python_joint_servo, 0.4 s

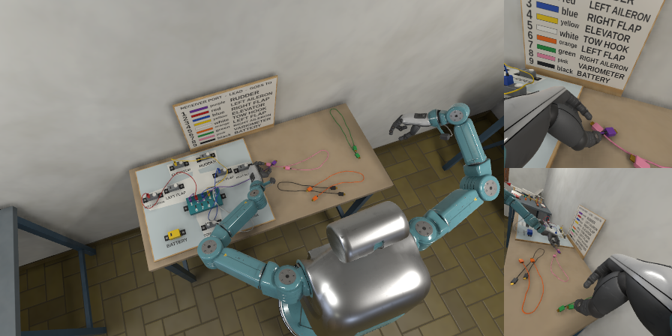R joints 93 81 -53 90 123 -82 -21, 472 -391 243, -3 31 -95, 75 63 18, 15, tips 15 25 125, 15 68 126, 7 43 74. L joints 77 49 -84 111 14 -44 136, 612 117 34, 36 -73 -58, -90 -44 0, 15, tips 15 -26 124, 15 -68 125, 6 -43 74. Torso joints 227. Base. Camera 28 368 1356, 41 -13 -90, -34 -94 -2
right.servo_j([1.624, 1.409, -0.921, 1.566, 2.145, -1.437, -0.372])
right.gripper.move(0.015)
right.move_thumb(0.015, 0.025, 0.125)
right.move_index(0.015, 0.068, 0.126)
right.move_middle(0.007, 0.043, 0.074)
left.servo_j([1.343, 0.858, -1.474, 1.933, 0.245, -0.775, 2.372])
left.gripper.move(0.015)
left.move_thumb(0.015, -0.026, 0.124)
left.move_index(0.015, -0.068, 0.125)
left.move_middle(0.006, -0.043, 0.074)
torso.move(0.227)
base.move(0.000, 0.000, 0.000)

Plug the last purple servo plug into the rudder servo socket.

right.servo_j([1.624, 1.406, -0.922, 1.563, 2.143, -1.438, -0.372])
right.move_thumb(0.015, 0.025, 0.124)
right.move_index(0.015, 0.067, 0.125)
left.servo_j([1.332, 0.755, -1.486, 1.884, 0.234, -0.890, 2.362])
left.move_middle(0.006, -0.043, 0.073)
